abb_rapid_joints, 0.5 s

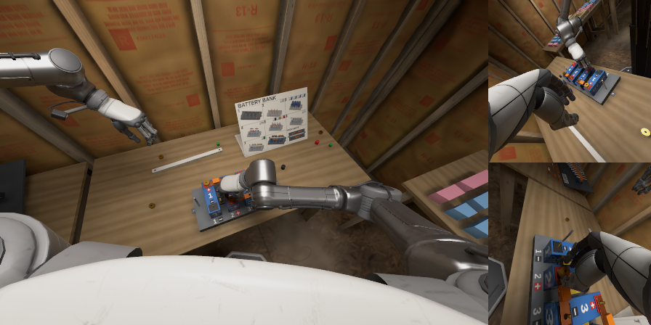R joints 40 28 -77 125 35 -64 15, 379 84 140, 2 -1 -100, 11 99 -1, 27, tips 15 29 134, 26 73 135, 6 72 135, -11 43 71. L joints 79 97 -89 113 137 -57 -75, 485 400 333, 0 -1 -100, -3 100 -1, 28, tips 15 -29 134, 26 -73 136, 7 -72 135, -11 -43 71. Torso joints 924. Base. Head 5 55. Camera 127 8 762, 57 5 -82, 9 -100 0
T_ROB_R: MoveAbsJ [39.9,27.7,-76.9,125.4,34.5,-64.1,15.0], vmax, fine, tool0;
T_ROB_R: g_MoveTo 27.2;
T_ROB_R: Set_thumb [15.0,29.0,134.0];
T_ROB_R: Set_index [25.8,72.6,135.0];
T_ROB_R: Set_middle [6.3,72.3,135.4];
T_ROB_R: Set_ring [-11.0,43.2,70.7];
T_ROB_L: MoveAbsJ [79.4,96.6,-89.4,113.1,137.0,-56.8,-74.7], vmax, fine, tool0;
T_ROB_L: g_MoveTo 27.7;
T_ROB_L: Set_thumb [15.0,-28.8,134.0];
T_ROB_L: Set_index [26.0,-73.1,135.5];
T_ROB_L: Set_middle [6.9,-72.4,135.0];
T_ROB_L: Set_ring [-10.8,-43.4,71.0];
Set_torso [924.1];
Set_base [0.0,0.0,0.0];
Set_head [5.3,55.1];

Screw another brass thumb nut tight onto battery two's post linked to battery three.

T_ROB_R: MoveAbsJ [63.5,24.3,-81.9,110.1,93.0,-62.1,-55.5], vmax, fine, tool0;
T_ROB_R: g_MoveTo 26.9;
T_ROB_R: Set_thumb [15.1,29.1,134.0];
T_ROB_R: Set_middle [6.2,72.3,135.5];
T_ROB_R: Set_ring [-11.0,43.2,71.4];
T_ROB_L: MoveAbsJ [79.4,96.8,-89.4,113.3,137.1,-56.8,-74.7], vmax, fine, tool0;
T_ROB_L: Set_thumb [14.9,-29.0,134.0];
T_ROB_L: Set_index [26.0,-73.0,135.5];
T_ROB_L: Set_middle [7.2,-73.0,135.2];
T_ROB_L: Set_ring [-10.8,-43.6,70.7];
Set_head [5.4,55.1];
